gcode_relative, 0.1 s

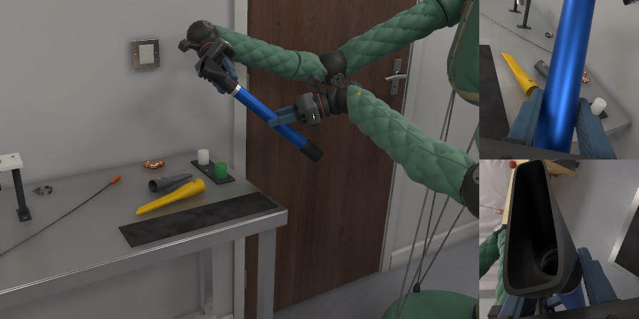R 759 362 309, -56 70 -45, 65 4 -76, 39. L 643 322 207, 93 21 -31, 25 -96 10, 34. Camera 404 1540 604, 24 -89 -38, -96 -26 1

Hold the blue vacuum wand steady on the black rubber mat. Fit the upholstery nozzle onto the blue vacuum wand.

T1 G91 G1 X-1.1 Y-0.9 Z-0.9 A0.0 B0.0 C0.0 S0.3
T2 G91 G1 X0.0 Y0.0 Z0.0 A0.0 B0.0 C0.0 S0.0
